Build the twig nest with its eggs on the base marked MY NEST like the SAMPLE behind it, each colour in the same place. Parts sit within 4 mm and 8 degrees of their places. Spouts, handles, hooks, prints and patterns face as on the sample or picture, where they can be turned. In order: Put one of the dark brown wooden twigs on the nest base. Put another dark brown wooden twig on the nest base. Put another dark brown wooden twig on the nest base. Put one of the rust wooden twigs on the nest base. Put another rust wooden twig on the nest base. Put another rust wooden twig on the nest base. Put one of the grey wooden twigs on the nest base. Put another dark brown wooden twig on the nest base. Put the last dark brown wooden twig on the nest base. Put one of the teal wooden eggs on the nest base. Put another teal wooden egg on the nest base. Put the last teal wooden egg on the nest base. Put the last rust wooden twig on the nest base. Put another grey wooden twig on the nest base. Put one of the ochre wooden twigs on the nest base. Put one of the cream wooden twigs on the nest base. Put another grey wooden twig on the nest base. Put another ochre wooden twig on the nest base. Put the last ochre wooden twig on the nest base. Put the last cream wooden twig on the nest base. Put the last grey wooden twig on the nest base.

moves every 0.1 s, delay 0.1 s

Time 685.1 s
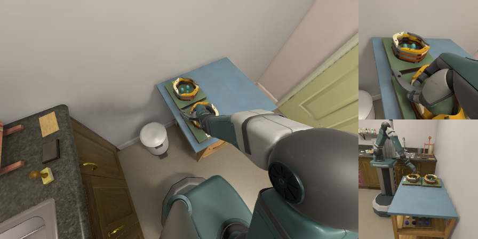C563 R517658337462591513532500595004t515532624i516559626m507544570e539538253 E562563

R523491483501506502500
R525497482501507502500
R520502485500506502500
R514504489500504501500
R507503494
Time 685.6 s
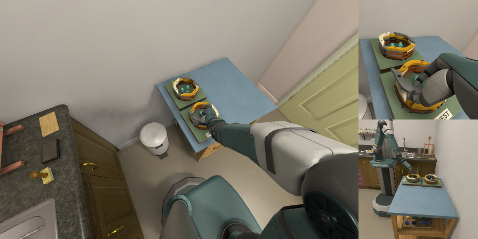C563 R527654329460590518541500591004t515532624i516559626m507544570e543534246 E562563

R503501498500501500500
R501500500
hold
hold
R500502500500501501500
R500504500501502501500
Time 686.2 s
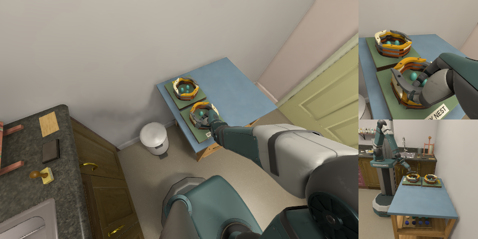C563 R529655328460590519543500590004t515532624i516559626m507544570e544534246 E562563

R501506500501501501500
R501507499
R500507500
R500507500
R500506500
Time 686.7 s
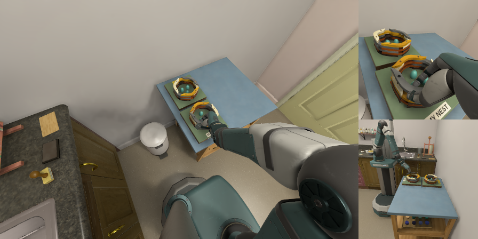C563 R529658328459589520545500590004t515532624i516559626m507544570e544535249 E562563

R500506500
hold
hold
hold
R500503499
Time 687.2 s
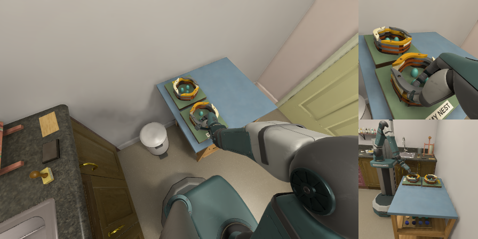C563 R529661328459589520544500590004t515532624i516559626m507544570e543536251 E562563

R500505499
R500504500
hold
hold
Rt500503499i500497499m500500499
Rt500501500i500499500
